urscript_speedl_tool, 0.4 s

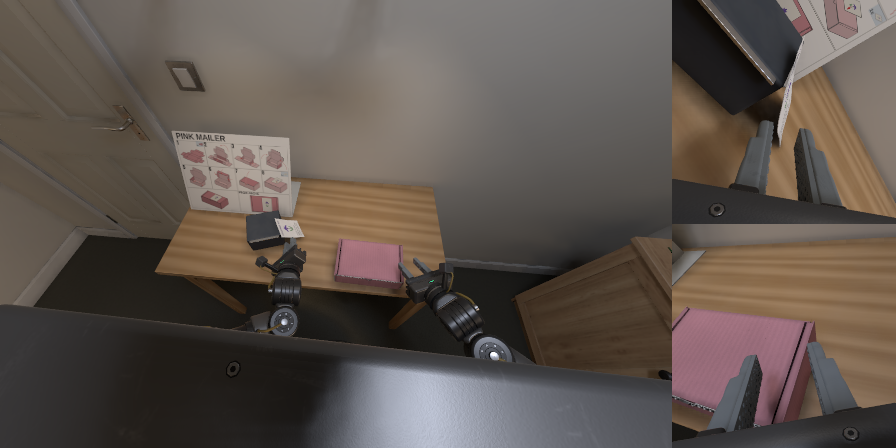R 220 658 281, -27 49 83, 95 0 31, 40. L -156 711 381, -11 39 91, 72 -60 35, 20. Base. Head 6 57. Camera 1559, 0 84 54, 100 0 0

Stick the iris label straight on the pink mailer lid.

speedl(in_tool([0.000, 0.000, 0.000, 0.00, 0.00, 0.00]), a=5) # right
rq_move(163) # right
speedl(in_tool([0.000, -0.003, 0.063, 0.00, 0.00, 0.00]), a=5) # left
rq_move(209) # left
set_base([0.000, 0.000, 0.000])
set_head([0.00, 0.00])
